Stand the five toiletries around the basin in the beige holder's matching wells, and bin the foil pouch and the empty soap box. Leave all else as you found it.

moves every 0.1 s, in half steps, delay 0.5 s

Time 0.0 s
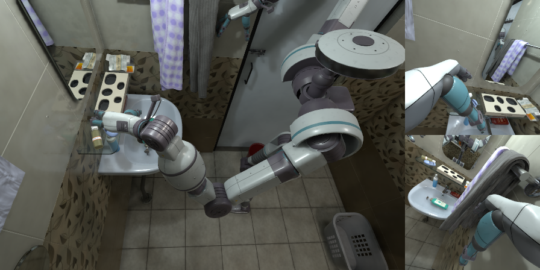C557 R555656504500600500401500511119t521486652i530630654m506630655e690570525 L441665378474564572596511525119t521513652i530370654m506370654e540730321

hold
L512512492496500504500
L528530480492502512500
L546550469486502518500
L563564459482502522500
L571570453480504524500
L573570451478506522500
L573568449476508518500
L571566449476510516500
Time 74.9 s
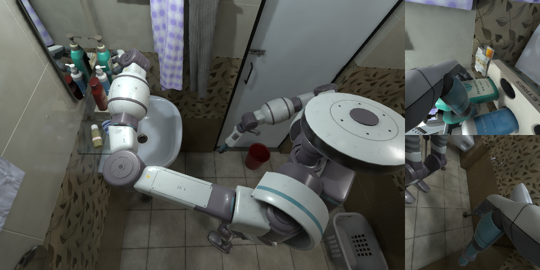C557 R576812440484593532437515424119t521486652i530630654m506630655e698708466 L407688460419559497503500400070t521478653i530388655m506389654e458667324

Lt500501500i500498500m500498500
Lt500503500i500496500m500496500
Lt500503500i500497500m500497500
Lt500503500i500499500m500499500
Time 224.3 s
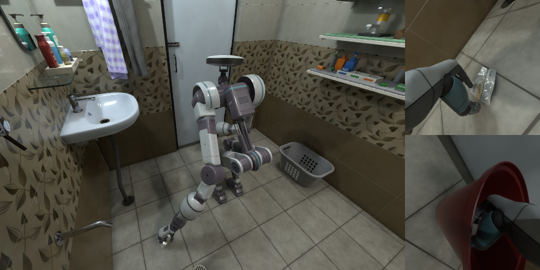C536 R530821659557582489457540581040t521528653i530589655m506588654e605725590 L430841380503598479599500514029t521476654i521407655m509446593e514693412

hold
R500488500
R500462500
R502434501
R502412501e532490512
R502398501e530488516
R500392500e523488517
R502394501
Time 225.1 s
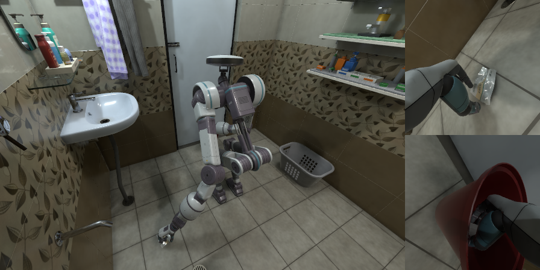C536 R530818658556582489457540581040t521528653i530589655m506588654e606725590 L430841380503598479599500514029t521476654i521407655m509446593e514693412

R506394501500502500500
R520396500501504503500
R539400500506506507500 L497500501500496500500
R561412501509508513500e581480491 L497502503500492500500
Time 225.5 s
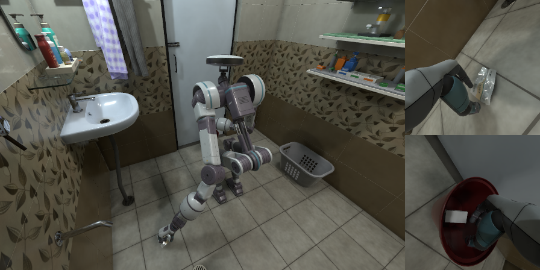C536 R530797659556582490457539581040t521528653i530589655m506588654e613723592 L430841380503598479599500514029t521476654i521407655m509446593e514693412

R580428499513510519500e606474475 L494504504500490500500
R595440499516512523500e620468458 L493504506500488500500
R601448500518512523500e625458447 L495504506500488500500
R602450498518512523500 L496504505500488500500
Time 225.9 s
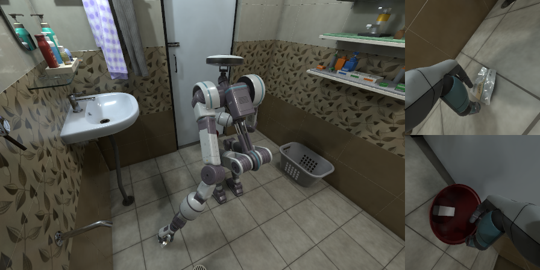C536 R534774659553584491457536583040t521528653i530589655m506588654e621721593 L430842380503598480599500515029t521476654i521407655m509446593e513692412

R602452498517514525500 L497504503499488497500
R597454498517514525500 L497506503499490497500
R589458498517512521500 L497506503500492500500
R575464499514508517500 L499510502500494500500e488506503
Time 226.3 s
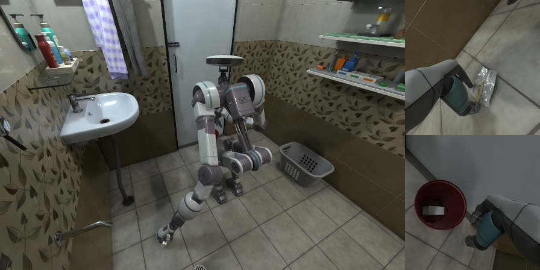C536 R553761659537593498460518590040t521528653i530589655m506588654e646714585 L429842381504598480597501523029t521476654i521407655m509446593e508691409

R557474500509506513500 L500514500
R538482499507506510500 L499512502
R520492500
hold
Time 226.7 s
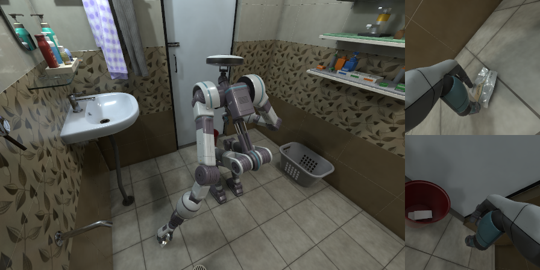C536 R572751659520598507467500594040t521528653i530589655m506588654e670701571 L428844382506598481595500531029t521476654i521407655m509446593e504690409

L501500498
hold
hold
hold
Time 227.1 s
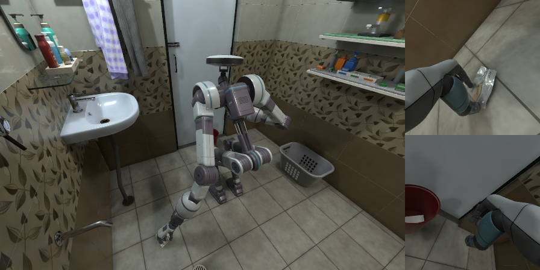C536 R581747659513599511471493595040t521528653i530589655m506588654e679694563 L428846382507598481595500532029t521476654i521407655m509446593e503692410

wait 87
L500484500500498500500t500502500i500499500
L500468500500496500500t500505500i500496500
L495470502500488500500t500509500i500492500
L490484508502480501500t500511500i500490500
L484494510502476501500t500511500i500489500
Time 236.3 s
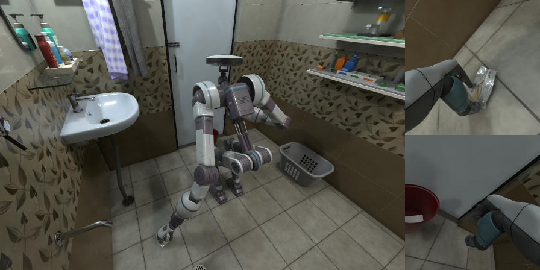C536 R581747659513598512471493595040t521528653i530589655m506588654e679694563 L428846382507598480595500532029t521476654i521407655m509446593e503692410

L487498509500474500500t500511500i500489500
L483498512500472500500t500510500i500490500e473502501
L483498512502472501500e473502501
L483500512502472501500
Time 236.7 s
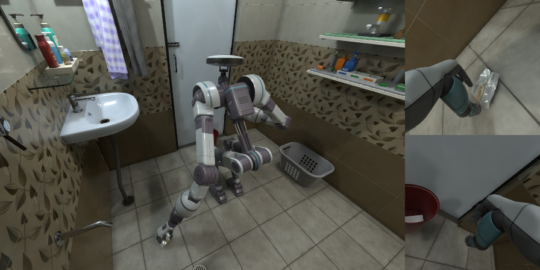C536 R581747659513598512471493595040t521528653i530589655m506588654e679694563 L427840383508598482592500540041t521484654i521399655m509446593e502686405

L483500512500472500500
L483498512500474500500
L485498509500476500500
L488500508500480500500
